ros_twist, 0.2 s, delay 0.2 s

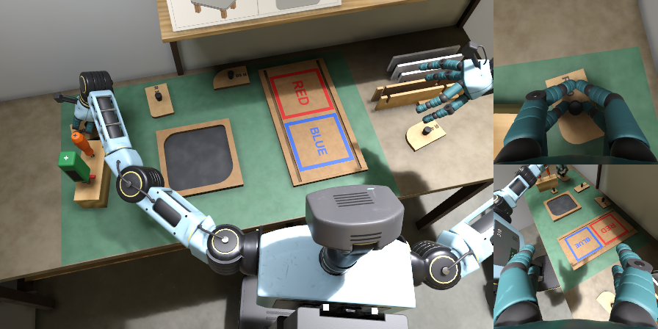R 429 -199 1154, 8 73 -68, 97 -20 -10, 112, tips 19 -66 131, 19 66 131, -19 66 131, -19 -66 131. L 465 732 856, -6 50 -87, 99 12 0, 0, tips 19 6 130, 19 -7 130, -19 -17 131, -19 17 131. Base. Camera -129 171 1884, 43 3 -90, 7 -100 0

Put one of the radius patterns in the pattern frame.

right_twist: {linear: {x: 0.000, y: 0.000, z: 0.000}, angular: {x: 0.00, y: 0.00, z: 0.00}}
right_gripper: {position: 0.112}
right_thumb: {thumb_x: 0.000, thumb_y: 0.000, thumb_z: 0.000}
right_index: {index_x: 0.000, index_y: 0.000, index_z: 0.000}
right_middle: {middle_x: 0.000, middle_y: 0.000, middle_z: 0.000}
right_ring: {ring_x: 0.000, ring_y: 0.000, ring_z: 0.000}
left_twist: {linear: {x: 0.001, y: -0.004, z: 0.060}, angular: {x: 0.00, y: 0.00, z: 0.00}}
left_gripper: {position: 0.000}
left_thumb: {thumb_x: 0.000, thumb_y: 0.000, thumb_z: 0.000}
left_index: {index_x: 0.000, index_y: 0.000, index_z: 0.000}
left_middle: {middle_x: 0.000, middle_y: 0.000, middle_z: 0.000}
left_ring: {ring_x: 0.000, ring_y: 0.000, ring_z: 0.000}
cmd_vel: {linear: {x: 0.000, y: 0.000}, angular: {z: 0.00}}
